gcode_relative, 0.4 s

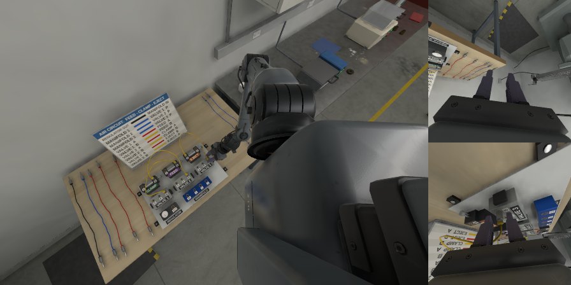R 208 -330 73, 58 19 -79, -36 93 -3, 31. L 301 277 215, 68 -1 -73, 19 97 16, 31. Base. Head -87 67. Camera 163 -58 966, 2 -39 -92, -100 -5 0

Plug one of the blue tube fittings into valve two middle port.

T1 G91 G1 X-28.2 Y-17.3 Z52.4 A2.2 B4.9 C-1.7 S30.6
